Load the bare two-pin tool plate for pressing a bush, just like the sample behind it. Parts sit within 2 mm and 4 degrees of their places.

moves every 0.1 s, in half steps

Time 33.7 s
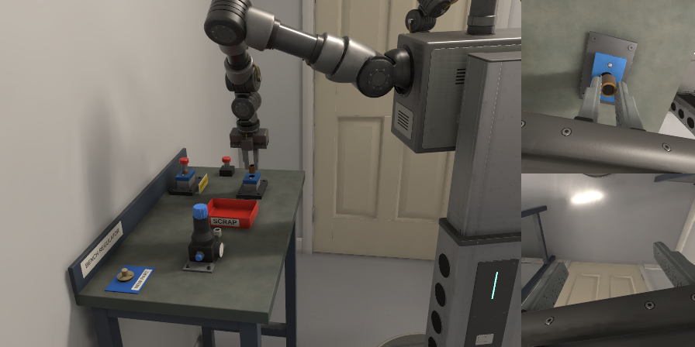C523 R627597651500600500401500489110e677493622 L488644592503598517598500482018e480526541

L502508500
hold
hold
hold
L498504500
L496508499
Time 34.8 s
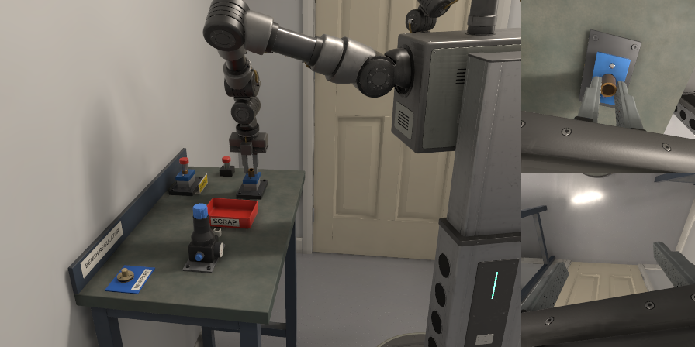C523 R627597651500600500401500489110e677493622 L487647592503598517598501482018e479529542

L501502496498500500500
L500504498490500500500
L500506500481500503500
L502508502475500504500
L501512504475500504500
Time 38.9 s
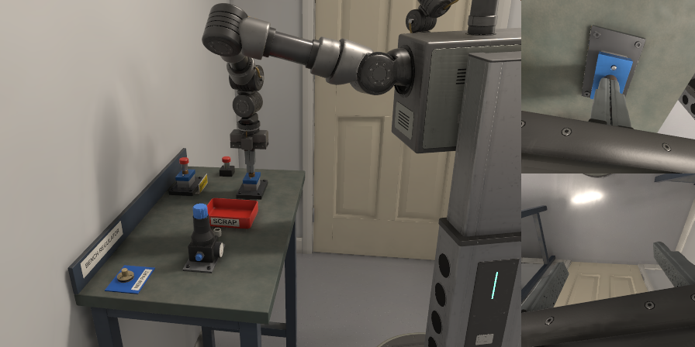C523 R627597651500600500401500489110e677493622 L486645594500600500598500481007e477534550

L470456548500500502540
L458462570500500502534
L446472590500498500500e505494564
L441482595e511492579
L437490597
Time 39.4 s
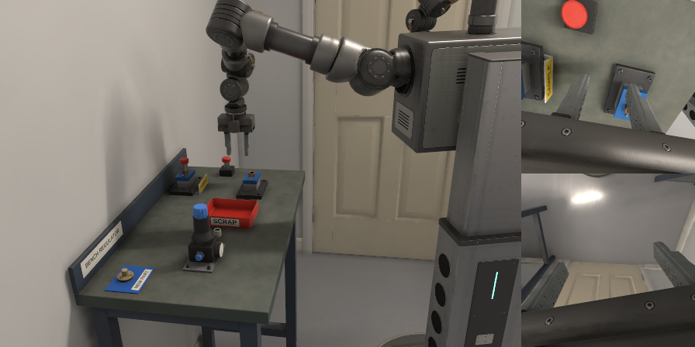C523 R627597651500600500401500489110e677492622 L475638612500600500598500482048e479530561

L442496592
L450508581
L460520566
L473532542
L486534520
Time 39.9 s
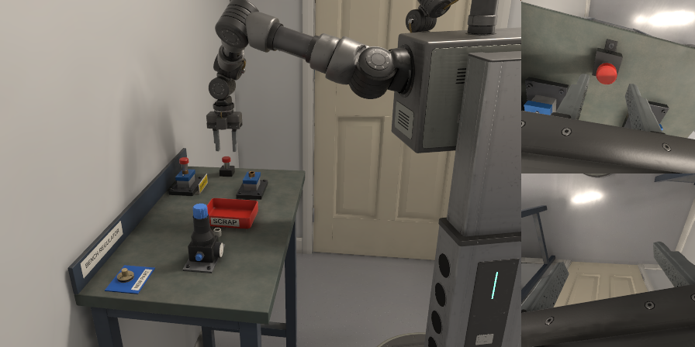C523 R627597651500600500401500489110e677493622 L465642628500600500598500482048e483533580

L495524503
hold
hold
hold
hold
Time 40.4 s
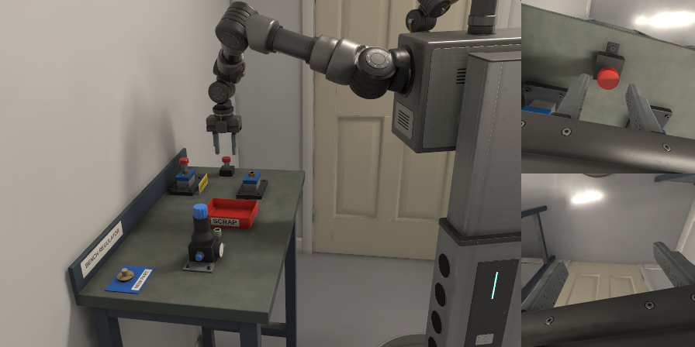C523 R627597651500600500401500489110e677493622 L465644628500600500598500482048e483535582

L500516500
L500530500
L500538498
L500532498
L500520498
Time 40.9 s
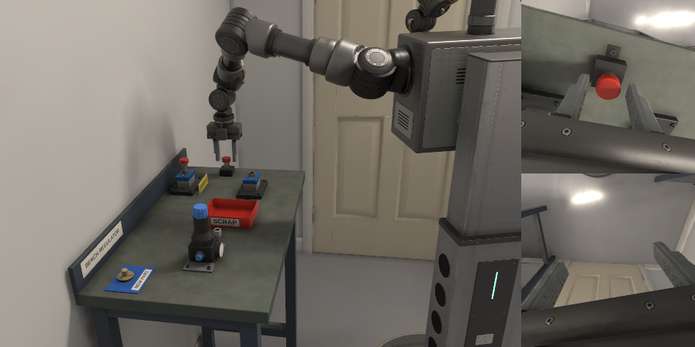C523 R627597651500600500401500489110e677493622 L465651628500600500598500482048e483539583

hold
hold
L502500500500500500460
L500500500500500500460
L500500500500500500460
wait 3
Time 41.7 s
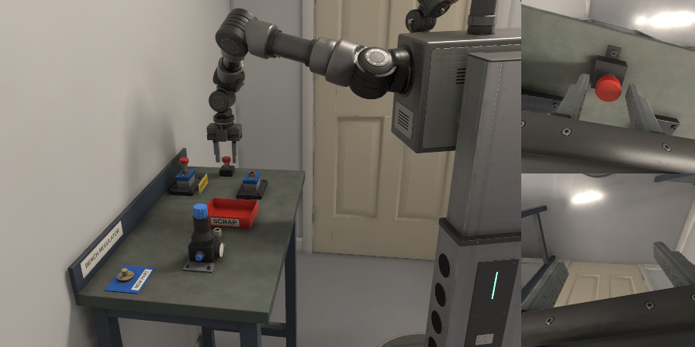C523 R627597651500600500401500489110e677493622 L465651628500600500598500482048e483539584

hold
L500500500500500500463
hold
hold
L500496500
L500482500
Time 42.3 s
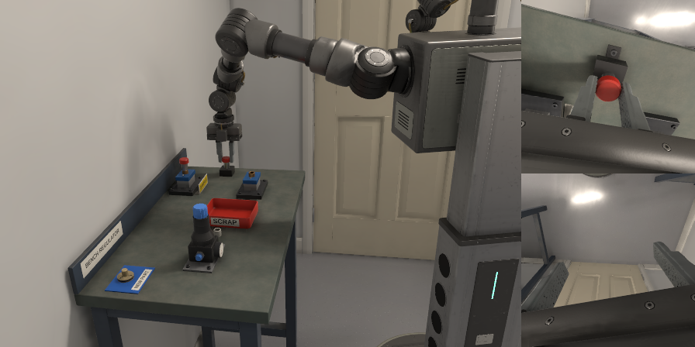C523 R627597651500600500401500489110e677493622 L465651628500600500598500482029e483539584

L502464500
L505448497
L508440489
L519440473
L530446452
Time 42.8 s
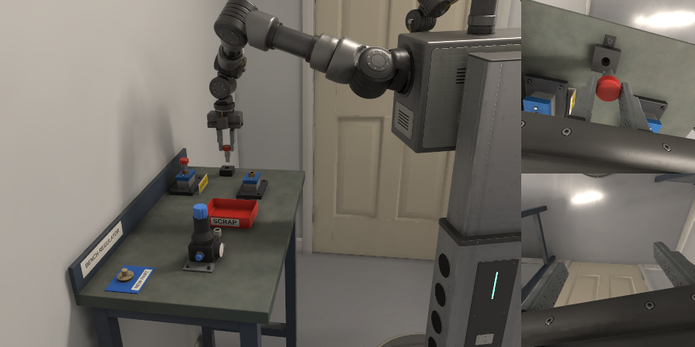C523 R627597651500600500401500489110e677493622 L467638625499600500598501482029e483532578

L544456434
L550464421
L555468414
L558472412
L557478414
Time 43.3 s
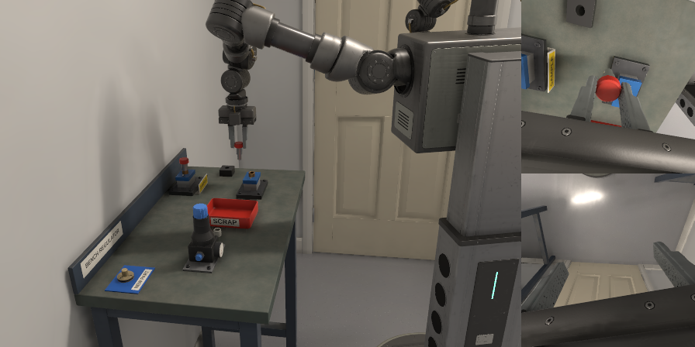C523 R627597651500600500401500489110e677493622 L479630606499600501598501482029e480526556

L552484420
L544500430
L536514445
L522524467
L508526487
